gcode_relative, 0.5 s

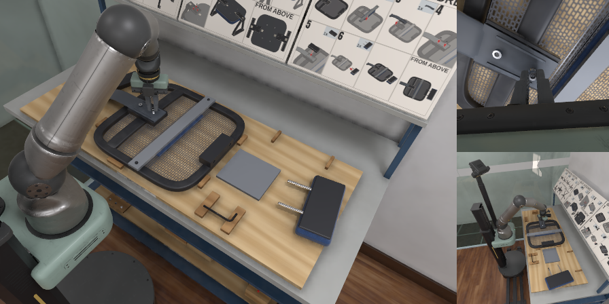R 479 71 836, -2 0 -100, 55 -83 -2, 10. Base. Camera -154 -607 1628, 58 34 -74, 55 -83 5

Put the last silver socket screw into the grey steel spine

G91 G1 X0.4 Y-0.4 Z-8.6 A0.0 B-0.5 C0.0 S0.0
